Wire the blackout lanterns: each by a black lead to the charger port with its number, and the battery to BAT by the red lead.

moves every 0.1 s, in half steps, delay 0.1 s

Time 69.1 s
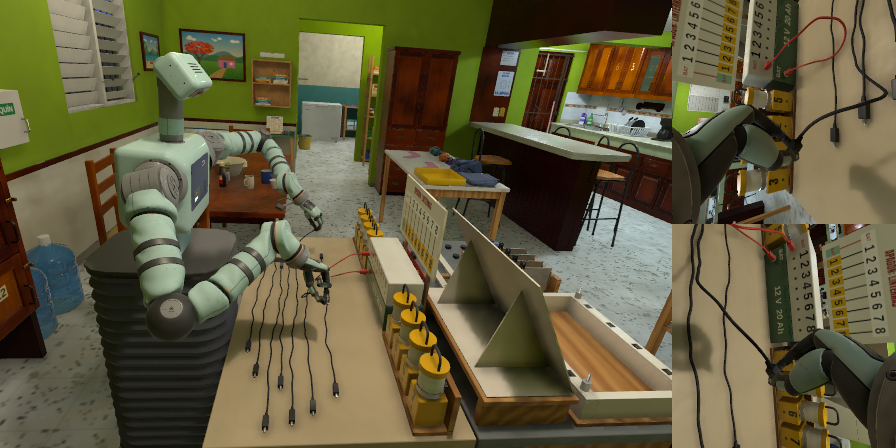C521 R501631460529590468574500567002t513528604i514549605m505537553e431610402 L492636582525591534420500560002t513470604i514450605m505462553e428567639

R540476554502460500500 L538506459500546500500
R535482559500456500500t502509497m500501499 L540510459500546500500
R530486567502454500500 L539512461498546500500e540484473
R528490571502454500500 L539514463498544500500e547476466
R524494574502454498500 L541516465498542500500e556470453
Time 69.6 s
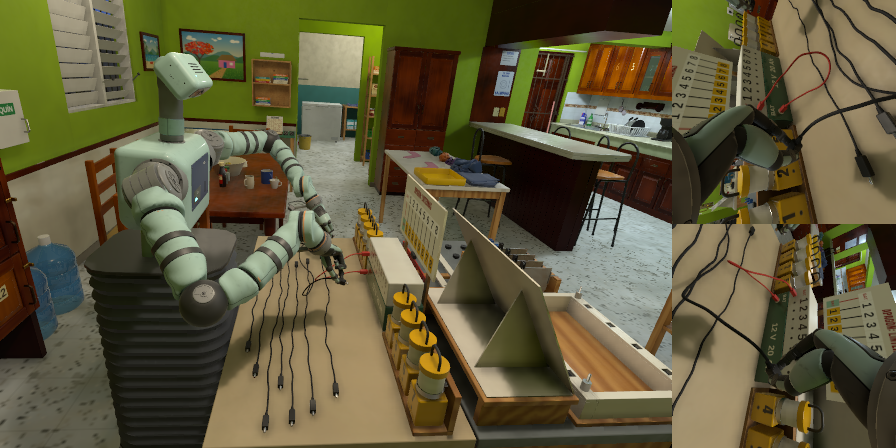C521 R512626477538591482541500591003t514528604i514549605m505538553e445606409 L503639570537591520453500588002t513470604i514450605m505462553e438564632

R522500574502454498500 L539520465498540502500e568452434
R521504560500462500500 L534520475500530500500
R522508544500470500500 L537516487502518496500e535502461
R521508540502474498500 L535514489502516496500e506566499
R525512540502476498500 L529522488500518500500e495594506
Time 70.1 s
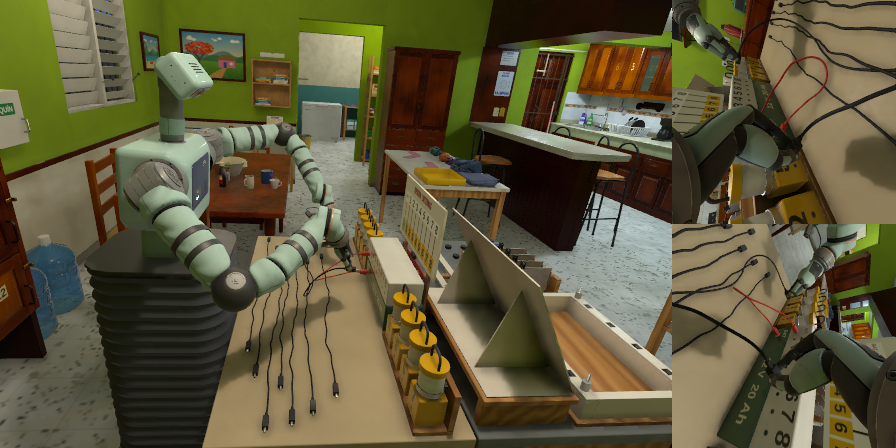C521 R519628493542591497507500600003t514528604i514549605m505538552e455606421 L515645563542590509479499598002t513471604i514450605m505462553e450562621

R539524535500478500500 L539534493498516500500e501600488
R546534526500484500500 L540542497498512500500
R539532513500492500500 L530536499500508498500t503490497
R526524504500496498500 L518524498
R512512501 L510512497
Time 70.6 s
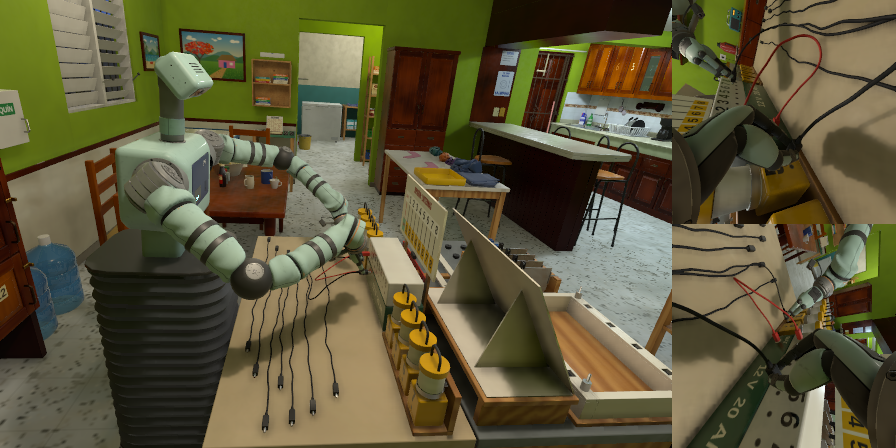C521 R530636501542591504491500600003t514528604i514549605m505538552e460606432 L525655562542591504491500600002t513471604i514450605m505462553e451582616

R504504500 L502504500
R500500500 L498498500500500500500
hold
hold
R506500499i500492498 L504500500
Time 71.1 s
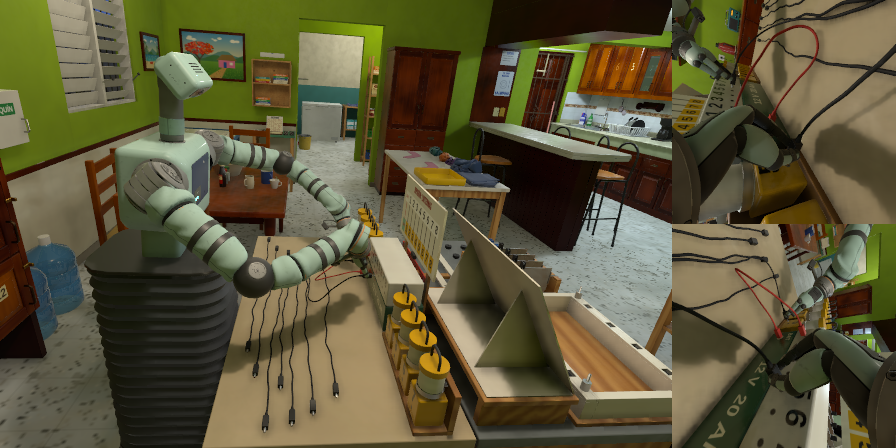C521 R531637501543590504491500600003t514528604i514549605m505538552e460607433 L526656561542591504491500600002t514471604i514450605m505462553e451583615

R514500499 L510500499
R514500501 L512500499
R512498501 L510498501
R510498499 L508498503
R508500497 L506498504t499490497
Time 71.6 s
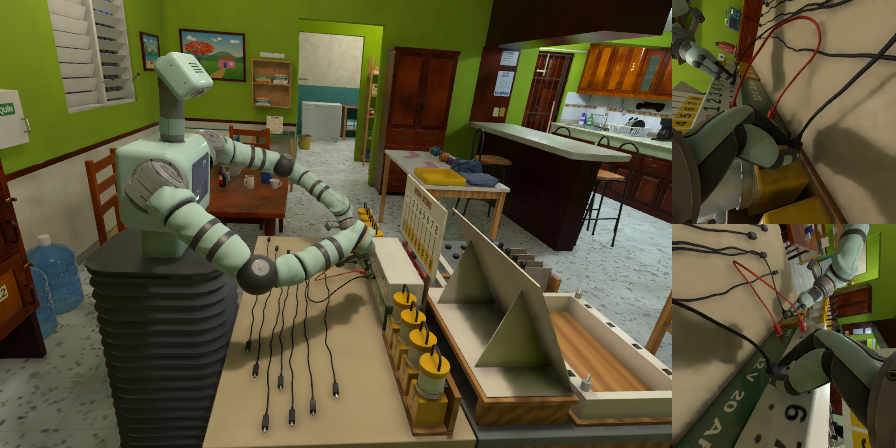C521 R535638502542590504491500600002t515529604i513550605m505538552e462605436 L529657562542591504491500600002t515470604i514450605m505462553e452585613

R506500497 L506500504
hold
hold
hold
Rt499508498i502490497
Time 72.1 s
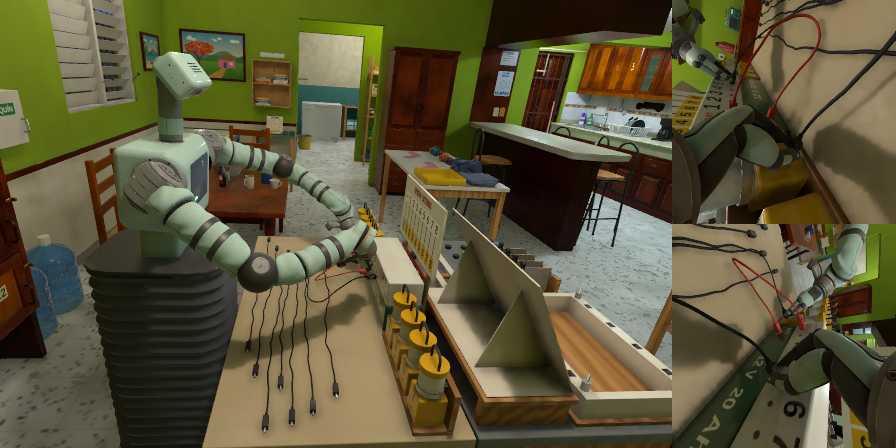C521 R535638501543590504491500600002t515529604i513550606m505538552e462605436 L530657562542591504491500600002t515470604i514450605m505462553e452586612

Rt499510497i502488496 Lt499489496i502511496
R504500496t499517494i503481492m500500501 L504498500t500482493i503518493m500500501
R506498497t500521491i504478489 L506498501t500477490i503522490
R510500497t500522491i503476489 L512498503
R514502497 L516498503i501522490
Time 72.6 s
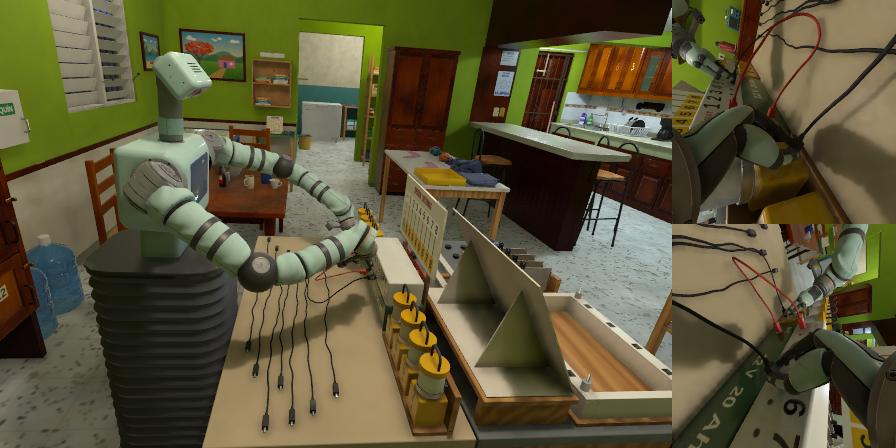C521 R536638501542590504491500600001t516530604i516549605m505538553e462605437 L530657562542591504491500600001t515470604i517450605m505462553e452587612

R518502498i503477489 L518500502m500500499
R522502498m500500499 L520502502
L518502504
hold
hold
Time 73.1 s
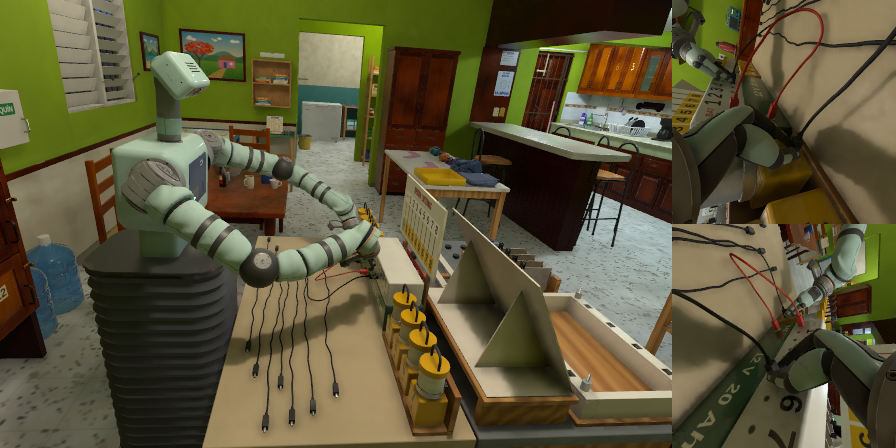C521 R538638501542590504490500600001t517531604i513550605m505538552e463604439 L532657563542591503492500600001t516469604i513450605m505462553e453588609

R500502498t497521491 L500500498
R488500499 L488498495
R488500499 L488498495
hold
hold
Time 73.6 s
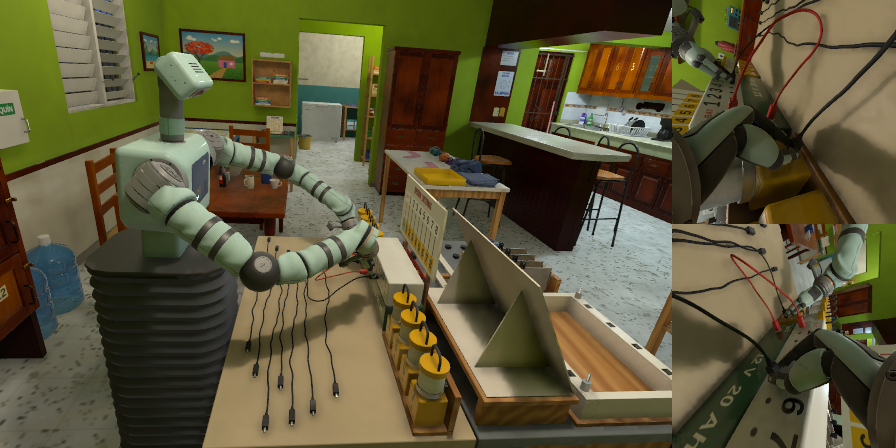C521 R537638501543590504491500600001t514530604i513550605m505538552e462605436 L531657562542591504491500600001t514470604i513450605m505462553e452586612

hold
L494496496e504496494
Le511482491
R494496499 Le515472489
Le517470485
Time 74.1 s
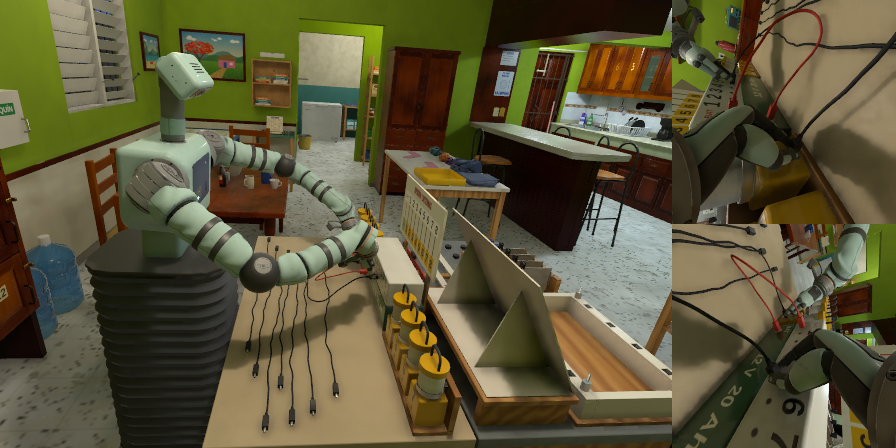C521 R537638501543590504491500600001t514530604i513550605m505538552e462605436 L531657562542591504491500600001t514470604i513450605m505462553e454582611

L494494496e515472483
Le513474483
hold
hold
hold
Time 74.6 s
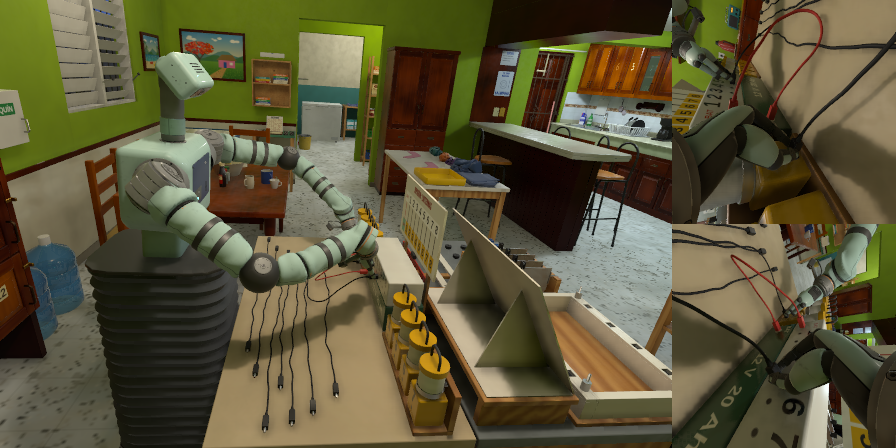C521 R537638501543590504491500600001t514530604i513550605m505538552e462605436 L531657562542590504491500600001t514470604i513450605m505462552e456576609

Le505498492
hold
Le507494489
hold
Lt500478490i505523489
